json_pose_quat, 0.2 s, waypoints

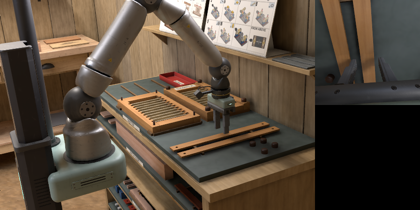R 528 -16 61, 0 0 -100, 0 100 0, 46. Base. Camera -213 -1183 640, 37 87 -33, 91 -41 -8
{"arm": {"position": [0.528, -0.016, 0.061], "rotation": [0.000, 0.000, 1.000, -0.001], "gripper": 0.046}, "base": [0.000, 0.000, 0.000]}

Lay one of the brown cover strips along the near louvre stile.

{"arm": {"position": [0.527, -0.016, 0.043], "rotation": [0.001, 0.000, 1.000, -0.001]}}
